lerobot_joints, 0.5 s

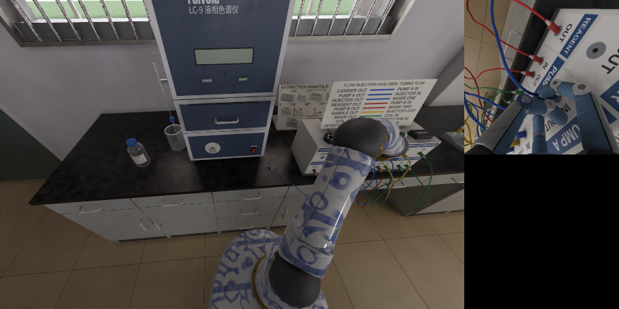R joints 33 43 -33 87 59 53 -89, 480 -429 142, 46 -2 -89, 89 -3 46, 14, tips 0 29 102, 8 -1 127, -8 -1 127. Torso joints 542. Base. Head -5 47. Camera 19 144 746, 68 -6 -73, -9 -100 0
{"j1.pos": 32.9, "j2.pos": 42.7, "j3.pos": -32.5, "j4.pos": 87.0, "j5.pos": 58.8, "j6.pos": 52.8, "j7.pos": -89.4, "grip.pos": 10, "thumb_x.pos": 0.0, "thumb_y.pos": 28.6, "thumb_z.pos": 102.1, "index_x.pos": 7.8, "index_y.pos": -1.3, "index_z.pos": 127.0, "middle_x.pos": -8.4, "middle_y.pos": -1.5, "middle_z.pos": 126.8, "t1.pos": 542.1, "forward.pos": 0.0, "left.pos": 0.0, "turn_left.pos": 0.0, "pan.pos": -5.0, "tilt.pos": 47.0}

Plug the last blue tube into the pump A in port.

{"j1.pos": 32.4, "j2.pos": 43.2, "j3.pos": -32.5, "j4.pos": 86.0, "j5.pos": 58.6, "j6.pos": 52.8, "j7.pos": -88.4, "grip.pos": 9, "thumb_x.pos": 0.0, "thumb_y.pos": 28.7, "thumb_z.pos": 102.0, "index_x.pos": -7.9, "index_y.pos": -0.4, "index_z.pos": 116.7, "middle_x.pos": 6.9, "middle_y.pos": -0.9, "middle_z.pos": 116.5, "t1.pos": 542.1, "forward.pos": 0.0, "left.pos": -0.1, "turn_left.pos": 0.0, "pan.pos": -5.0, "tilt.pos": 47.0}
